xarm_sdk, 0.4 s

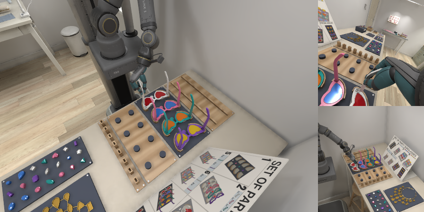R 397 -3 941, 42 0 -91, -1 -100 0, 0, tips 13 30 104, 14 42 105, 6 37 55. Base. Camera 799 -150 1434, -50 29 -82, 52 85 -2
arm.set_servo_cartesian([396.8, -3.2, 940.6, -179.9, -25.1, -0.8])
arm.set_gripper_position(0)
arm.move_thumb(12.7, 29.6, 104.2)
arm.move_index(14.1, 42.0, 105.1)
arm.move_middle(5.7, 37.3, 55.4)
base.move(0.0, 0.0, 0.0)

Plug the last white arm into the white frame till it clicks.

arm.set_servo_cartesian([405.5, -5.8, 940.0, -178.5, -25.0, -2.6])
arm.move_thumb(14.7, 36.6, 102.2)
arm.move_index(14.9, 37.3, 103.5)
arm.move_middle(5.7, 37.4, 55.3)
